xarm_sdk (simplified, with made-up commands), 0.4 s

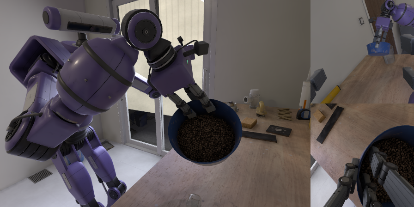R 648 -179 290, 34 56 -75, 28 -83 -49, 14. L 527 212 424, 44 -89 -7, -89 -43 -14, 128. Camera 740 -631 424, -43 87 -26, 90 43 -5
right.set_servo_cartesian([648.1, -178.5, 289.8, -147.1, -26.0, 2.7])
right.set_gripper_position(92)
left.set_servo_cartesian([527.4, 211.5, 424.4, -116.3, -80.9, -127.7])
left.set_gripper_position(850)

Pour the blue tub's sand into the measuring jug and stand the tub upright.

right.set_servo_cartesian([666.8, -256.0, 300.1, -143.0, -26.6, -7.3])
right.set_gripper_position(2)
left.set_servo_cartesian([526.9, 211.6, 424.7, -116.3, -80.9, -127.7])
